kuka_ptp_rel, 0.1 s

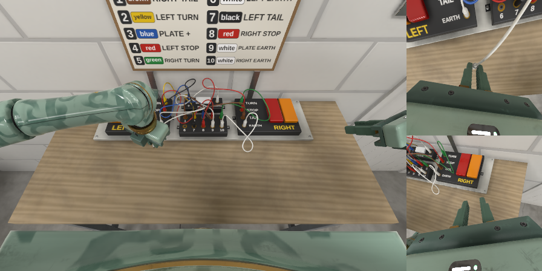R joints 85 101 -101 127 86 -42 16, 386 -402 210, 56 24 -79, 41 -91 1, 26. L joints 66 39 -85 117 92 -108 88, 393 153 120, 13 5 -99, -40 -91 -10, 11. Torso joints 432. Base. Head 0 57. Camera 107 0 605, 54 0 -84, 0 -100 0

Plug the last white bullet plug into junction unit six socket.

L: PTP_REL {A1 -1.06, A2 -0.51, A3 0.76, A4 0.26, A5 -4.33, A6 2.04, A7 0.60}
L: GRIP(0.0)
